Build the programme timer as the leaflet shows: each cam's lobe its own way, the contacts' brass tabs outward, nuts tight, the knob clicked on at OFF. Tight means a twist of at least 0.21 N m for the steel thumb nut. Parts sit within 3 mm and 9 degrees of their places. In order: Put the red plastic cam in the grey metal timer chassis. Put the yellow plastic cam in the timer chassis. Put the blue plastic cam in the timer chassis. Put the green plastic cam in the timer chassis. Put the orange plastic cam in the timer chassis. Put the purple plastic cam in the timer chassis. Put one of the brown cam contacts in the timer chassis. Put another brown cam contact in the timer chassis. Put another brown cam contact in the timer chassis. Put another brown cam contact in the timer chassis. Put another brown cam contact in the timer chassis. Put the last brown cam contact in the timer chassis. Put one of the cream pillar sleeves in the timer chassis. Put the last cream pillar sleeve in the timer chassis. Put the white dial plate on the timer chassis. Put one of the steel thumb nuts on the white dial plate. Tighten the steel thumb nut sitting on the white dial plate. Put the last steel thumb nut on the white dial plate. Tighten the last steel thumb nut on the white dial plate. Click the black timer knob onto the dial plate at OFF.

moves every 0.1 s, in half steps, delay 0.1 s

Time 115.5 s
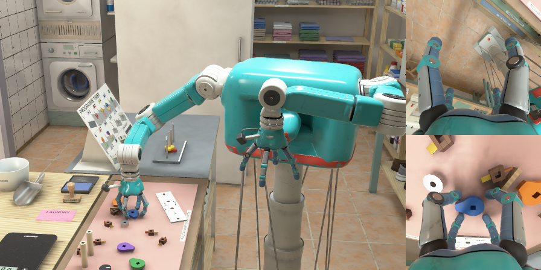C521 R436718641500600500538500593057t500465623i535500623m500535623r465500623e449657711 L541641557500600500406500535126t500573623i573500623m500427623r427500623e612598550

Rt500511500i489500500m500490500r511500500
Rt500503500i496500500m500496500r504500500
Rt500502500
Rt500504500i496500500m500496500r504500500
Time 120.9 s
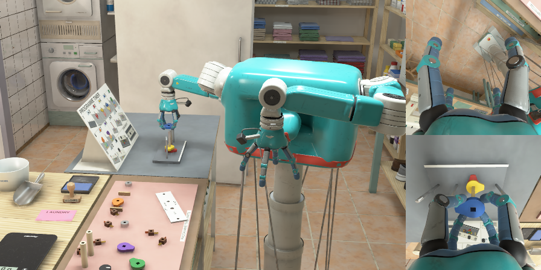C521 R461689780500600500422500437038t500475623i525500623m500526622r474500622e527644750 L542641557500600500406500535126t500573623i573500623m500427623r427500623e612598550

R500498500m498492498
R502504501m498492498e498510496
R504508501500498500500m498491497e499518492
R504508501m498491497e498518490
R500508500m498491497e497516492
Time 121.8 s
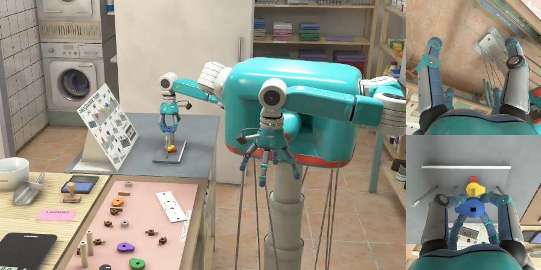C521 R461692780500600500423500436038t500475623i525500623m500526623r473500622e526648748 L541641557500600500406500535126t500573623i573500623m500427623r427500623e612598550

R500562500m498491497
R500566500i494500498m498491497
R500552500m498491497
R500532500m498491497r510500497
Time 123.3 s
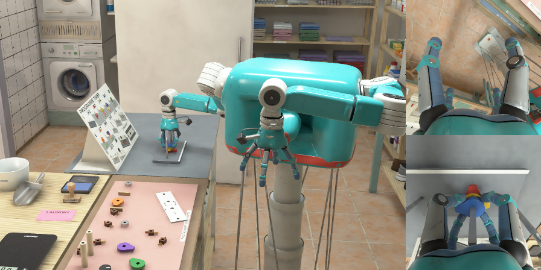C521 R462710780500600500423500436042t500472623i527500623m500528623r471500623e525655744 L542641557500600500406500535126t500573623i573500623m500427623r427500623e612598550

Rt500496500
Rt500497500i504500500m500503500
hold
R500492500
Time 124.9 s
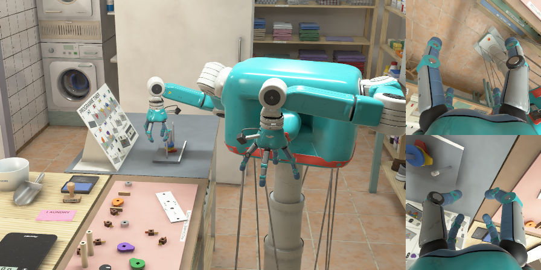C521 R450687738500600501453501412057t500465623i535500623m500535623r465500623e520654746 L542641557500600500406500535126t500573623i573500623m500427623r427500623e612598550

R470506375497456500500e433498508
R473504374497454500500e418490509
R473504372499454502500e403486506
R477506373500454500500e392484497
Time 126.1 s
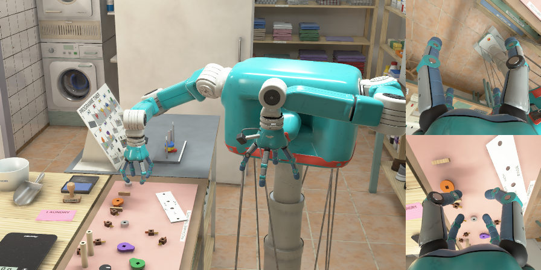C521 R440693653500600501555500417057t500465623i535500623m500535623r465500623e452646727 L541641557500600500406500535126t500573623i573500623m500427623r427500623e612598550

R514504373497452500500e443520375
R515504371497452500500e456520373
R517504370498454499500e460504371
R517504370498456499500e476504369
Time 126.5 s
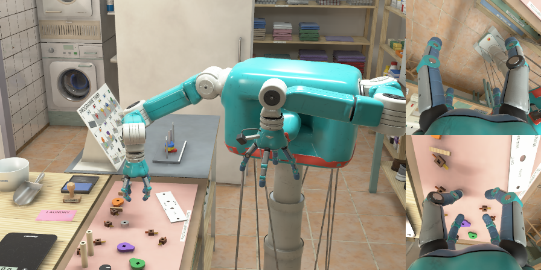C521 R443695624500600501581500442057t500465623i535500623m500535623r465500623e439650699 L541641557500600500406500535126t500573623i573500623m500427623r427500623e612598550

R514506370499458502500
R515506371499460502500
R513506371497462500500
R510506372497464500500
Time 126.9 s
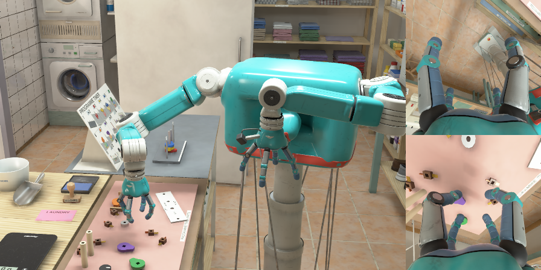C521 R446697596500600501595500469057t500465623i535500623m500535623r465500623e437652670 L541641557500600500406500535126t500573623i573500623m500427623r427500623e612598550

R509512373499466502500
R509520382499470502500
R505530415497478500500
R502534452497486500500 L500496503
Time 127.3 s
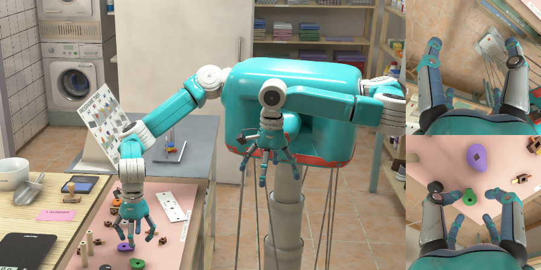C521 R448701569500600501600500493057t500465623i535500623m500535623r465500623e444650644 L541641557500600500406500535126t500573623i573500623m500427623r427500623e612598550

R500524482
R501510498499498502500
R502502501
hold
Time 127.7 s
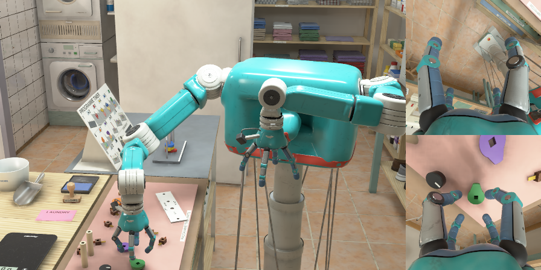C521 R448706565500600500600500498057t500465623i535500623m500535623r465500623e448651637 L541641557500600500406500535126t500573623i573500623m500427623r427500623e612598550

hold
hold
hold
hold
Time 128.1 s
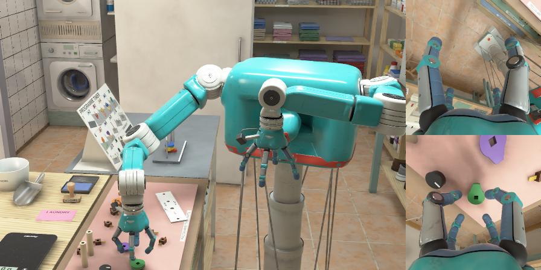C521 R448706565500600500600500498057t500465623i535500623m500535623r465500623e448651637 L541641557500600500406500535126t500573623i573500623m500427623r427500623e612598550

hold
Re516522500
R500496500e530538499
R500496500e534538497
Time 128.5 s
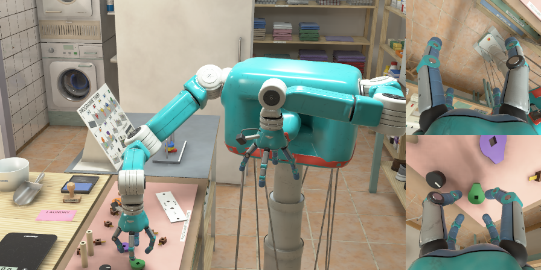C521 R448707565500600500600500498057t500465623i535500623m500535623r465500623e449653637 L541641557500600500406500535126t500573623i573500623m500427623r427500623e612598550

Re535534496
Re539534494
R500496503e541534493
R499494502499502502500e542530491
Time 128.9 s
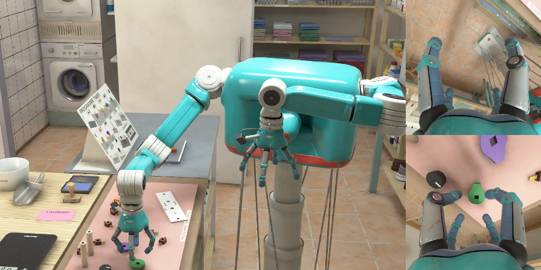C521 R448707565501600500600499498057t500465623i535500623m500535623r465500623e457661636 L541641557500600500406500535126t500573623i573500623m500427623r427500623e612598550

Re542524488
hold
hold
hold
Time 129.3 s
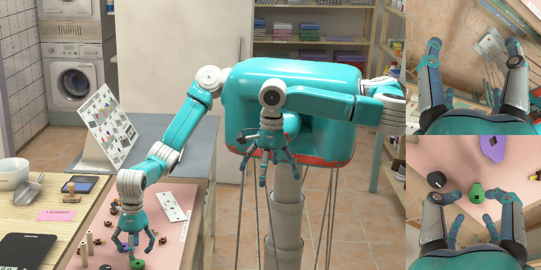C521 R448707565500600500600500497057t500465623i535500623m500535623r465500623e464665634 L541641557500600500406500535126t500573623i573500623m500427623r427500623e612598550

hold
hold
R507514504500498500500
R512532508e497508513
R512542508e491506516
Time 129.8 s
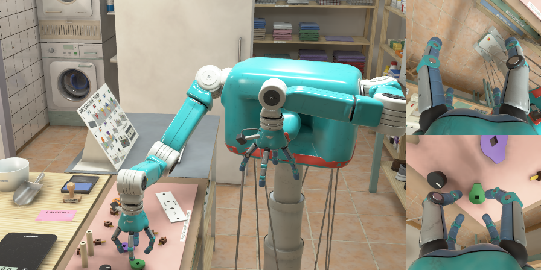C521 R448708565500600500600500498057t500465623i535500623m500535623r465500623e465666635 L541641557500600500406500535126t500573623i573500623m500427623r427500623e612598550

R506540505e490502512
R505532504e493500508
R503520503e495498503
R502508501e493496502
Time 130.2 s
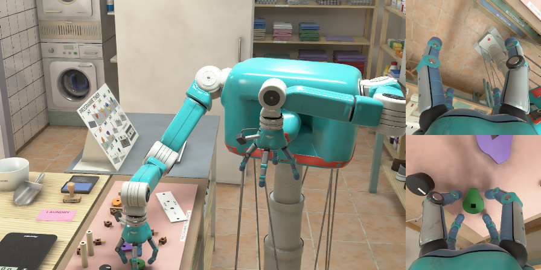C521 R450716566500600500600500498057t500465623i535500623m500535623r465500623e463666637 L541641557500600500406500535126t500573623i573500623m500427623r427500623e612598550

R499500502t500504500i496500500m500496500r504500500e493494502
R500498500500498500500t500511500i489500500m500489500r511500500e494496500
R502496501t500503499i495500499m500495499r505500499
Rt500501500i498500500m500498500r502500500
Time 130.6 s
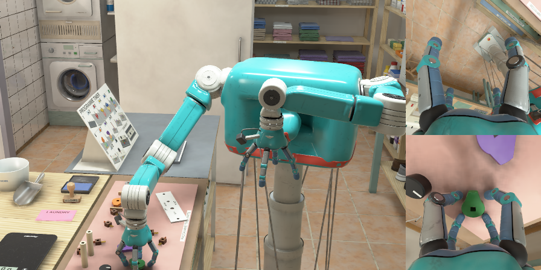C521 R450719566500600500600500498054t500467623i534500623m500534623r466500623e461665637 L541641557500600500406500535126t500573623i573500623m500427623r427500623e612598550

R500496503t500504500i496500500m500496500r504500500
Rt500503501i497500501m500497501r503500501
Rt500504500i496500500m500496500r504500500
Rt500501499r502500499
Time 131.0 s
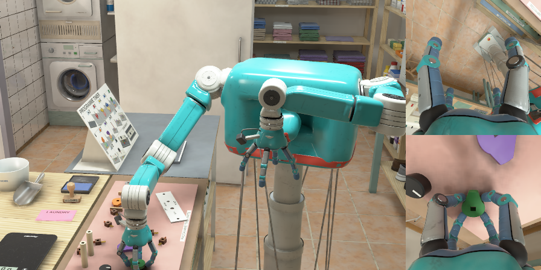C521 R450719566500600500600500499041t500473623i527500623m500527623r473500623e461666637 L541641557500600500406500535126t500573623i573500623m500427623r427500623e612598550

Rt500504498i493500497m500493497r507500497
Rt500506498i491500497m500491497r509500497
Ri491500497m500491497
Ri492500497
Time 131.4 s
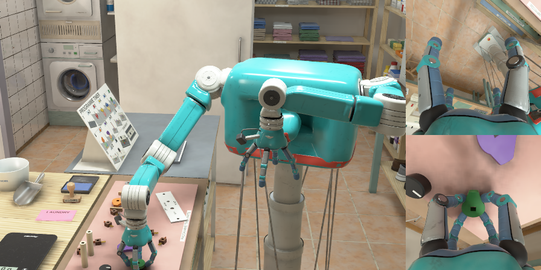C521 R450719566500600500600500499038t500474622i526500623m500526623r474500622e461666638 L541641557500600500406500535126t500573623i573500623m500427623r427500623e612598550

Re493494502
R502494501
R502490501e487490502
R502484501e486490504
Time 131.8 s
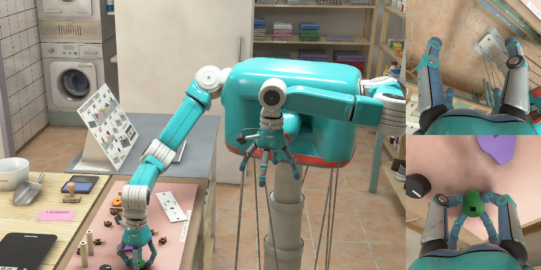C521 R450719566500600500600500499038t500474623i526500622m500526622r474500623e460665638 L541641557500600500406500535126t500573623i573500623m500427623r427500623e612598550

R500478503e485488503
R500464506500502500500e479484506
R501448514500506500500e467478514
R500430543498514499500e451478539
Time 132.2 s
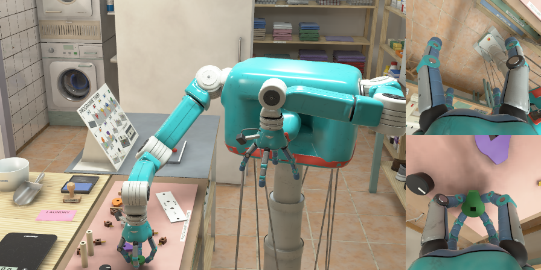C521 R450714566500600500600500498038t500474623i525500622m500526622r474500623e457662639 L541641557500600500406500535126t500573623i573500623m500427623r427500623e612598550

R499422572498524499500e434470568
R497436602501530498500e430466591
R495456620501534498500e437468607
R493472628501536498500e447464618
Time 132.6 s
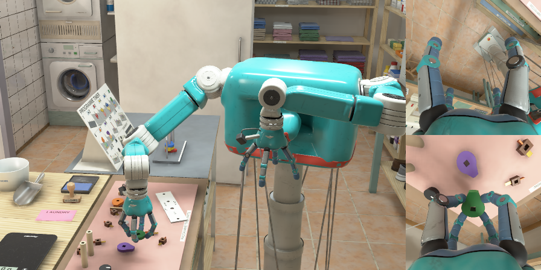C521 R449700580499600499598501482038t500474623i525500622m500525622r474500623e444656652 L541641557500600500406500535126t500573623i573500623m500427623r427500623e612598550

R489480630503538497500e460464624
R486484630501542496500
R485488629500544497500
R483488628500546500500
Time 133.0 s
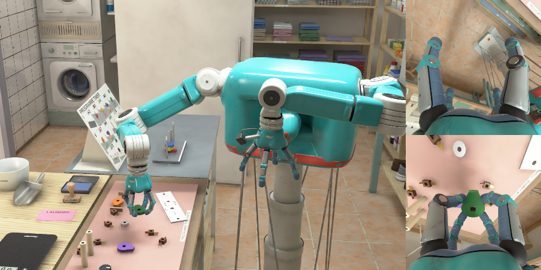C521 R446695607500600500589500455038t500474623i525500622m500525622r474500623e435649679 L541641557500600500406500535126t500573623i573500623m500427623r427500623e612598550

R483488628501546498500
R484490626501546498500e530468628
R483490625501548498500e547478627
R483492628501550498500i493499498m499493498r508499497e561478626
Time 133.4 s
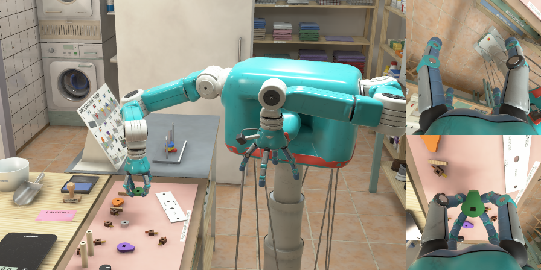C521 R443693635500600499568500427038t500474623i525500622m500525622r474500623e438641708 L541641557500600500406500535126t500573623i573500623m500427623r427500623e612598550

R486492627502550501500e575480619
R491490627502550501500
R494490627502550501500
R499492628502550501500e620514587
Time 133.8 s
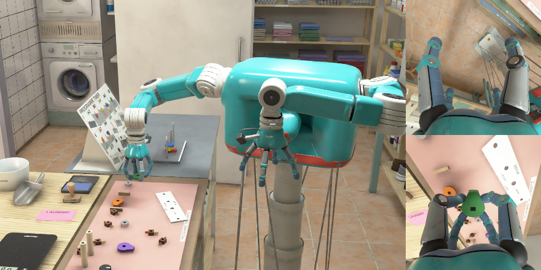C521 R439692662500600499537499407038t500474623i526500622m500525623r474500622e454637734 L541641557500600500406500535126t500573623i573500623m500427623r427500623e612598550

R501490628500550500500i493499498r508499498e634534568
R507490627501550498500i493499498r508499498e637538549
R514492625503548500500i493499498r508499498e633530532
R520494625503548500500i493499498r508499497e626520521
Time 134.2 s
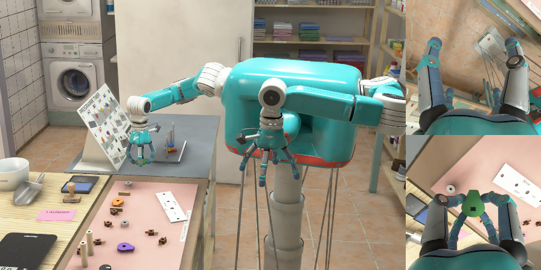C521 R440690691500600499499499400038t500474623i526500623m500525623r474500623e482642750 L541641558500600500406500535126t500573623i573500623m500427623r427500623e612598550

R522492624502546501500i493498498r508498497e617514511
R524490623502544501500i493498498r508498497e606522496
R528490624501544498500i493498497m499493497r508498497e593514490
R531492624501542498500i493498497m499493497r508498497e580494495
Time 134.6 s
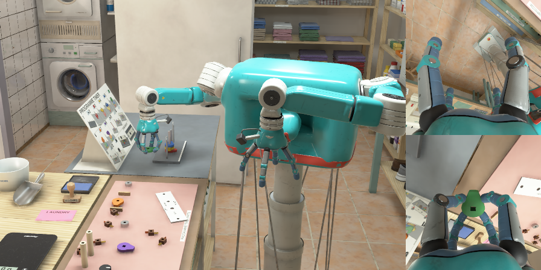C521 R445689718500600500465500406038t500474623i526500623m500525623r474500623e508646752 L541641558500600500406500535126t500573623i573500623m500427623r427500623e612598550

R531490624502540501500i493498498m499493498r508498497e567502489
R532488622502538501500i493498498m499493498r508498497e553502487
R534490621501536498500i493498498m499493498r508498497e541488495
R532488622501532498500i493498498m499493498r508498497e527486499
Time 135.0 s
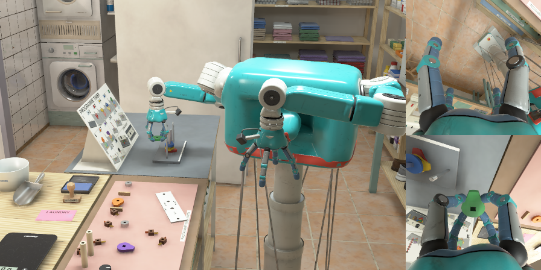C521 R452687745500600499438499422038t500474623i526500622m500525622r474500622e523646750 L541641557500600500406500535126t500573623i573500623m500427623r427500623e612598550

R531488621500528500500i493498498m499493498r508498498e516488503
R525492609502518501500t500506498i493498498m499493498r508498498e504496501
R520496591503508500500i493498498m499493498r508498498e494504500
R513506561i493498498m499493498r509498497e492504501
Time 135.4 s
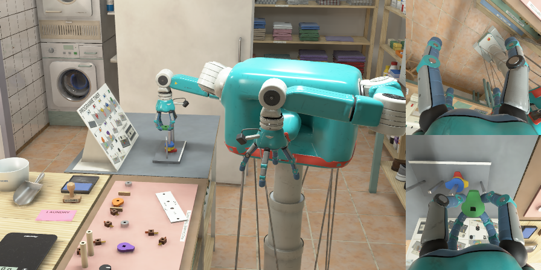C521 R459686771500600499423499436038t500474623i526500622m500525622r474500623e527644750 L542641558500600500406500535126t500573623i573500623m500427623r427500623e612598550

R507512535i493498498m499493498r509498497
R504510517i493498498m499493498r509498497
R500504506i493498498m499493498r509498497
R500500500500502500500i493498498m499493498r509498497
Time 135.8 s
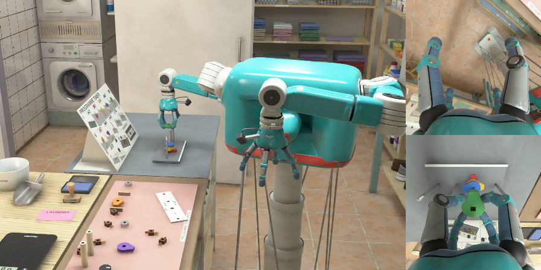C521 R461688780500600500423500436038t500474623i526500623m500526623r474500623e526644750 L541641557500600500406500535126t500573623i573500623m500427623r427500623e612598550

Ri493498498m499493498r509498497
R500498500i493498498m499493498r509498497
Ri493498498m499493498r509498497
Ri493498498m499493498r509498497
Ri493498498m499493498r509498497
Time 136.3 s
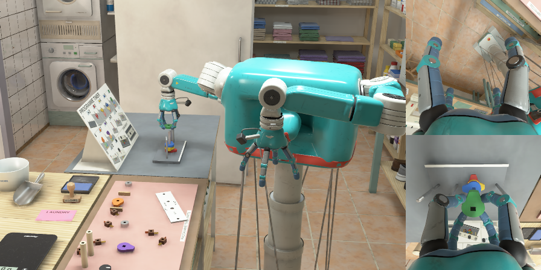C521 R461688780500600500422500437038t500474623i526500623m500526623r474500623e526645750 L541641557500600500406500535126t500573623i573500623m500427623r427500623e612598550

Ri493498498m499493498r509498497
Ri493498498m499493498r509498497
Ri493498498m499493498r509498497
Ri493498498m499493498r509498497
Ri493498498m499493498r509498497
Ri493498498m499493498r509498497
Ri493498498m499493498r509498497
Ri493498498m499493498r509498497
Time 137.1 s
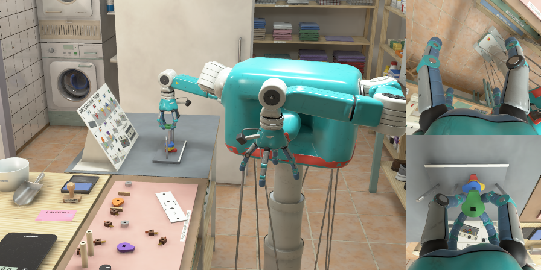C521 R461688780500600500422500437038t500474623i526500623m500526623r474500623e526645750 L541641557500600500406500535126t500573623i573500623m500427623r427500623e612598550

R503504500500496500500i493498498m499493498r509498497
R504510498500490500500i493498498m499493498r509498497
R504510498i493498498m499493498r509498497
R501506498i493498498m499493498r509498497
